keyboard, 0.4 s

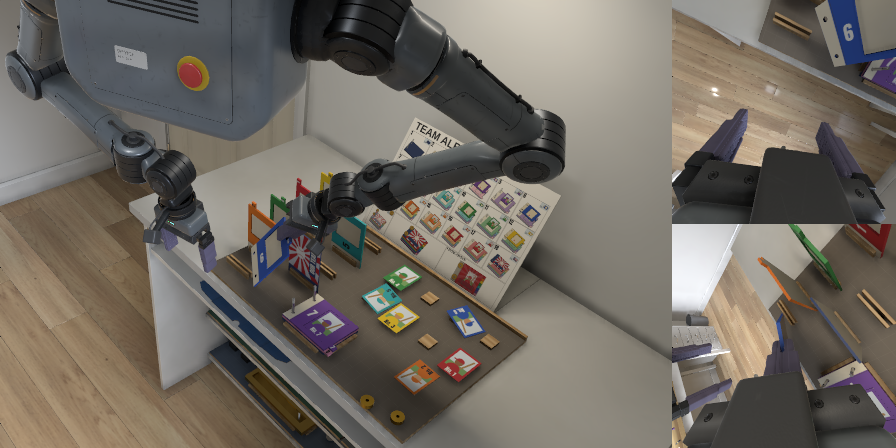R -34 880 1121, -56 76 34, 83 49 27, 3. L -218 888 1048, 9 99 14, 83 0 -56, 94. Base. Camera 1053, 5 60 80, 100 -8 0

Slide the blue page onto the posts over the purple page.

R> d72 f16 s62 i1 e22 j26 x3
